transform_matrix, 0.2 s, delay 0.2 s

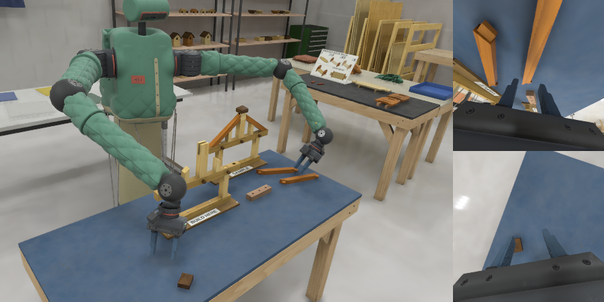R 1059 -143 884, 27 -20 -94, -60 -80 0, 56. L 610 680 817, 0 -58 -82, 100 -1 1, 41. Base. Camera 1867 -348 1651, -81 39 -44, 40 91 8
right matrix: 0.757 -0.596 0.269 1.059 -0.560 -0.803 -0.205 -0.143 0.338 0.004 -0.941 0.884; gripper: 0.056
left matrix: 0.018 1.000 0.002 0.610 0.816 -0.014 -0.577 0.680 -0.577 0.012 -0.816 0.817; gripper: 0.041
base: 0.000 0.000 0.000

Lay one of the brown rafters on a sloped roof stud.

right matrix: 0.757 -0.596 0.268 1.059 -0.560 -0.803 -0.204 -0.144 0.337 0.005 -0.941 0.883
left matrix: -0.018 1.000 0.013 0.607 0.817 0.022 -0.576 0.687 -0.576 0.000 -0.818 0.801
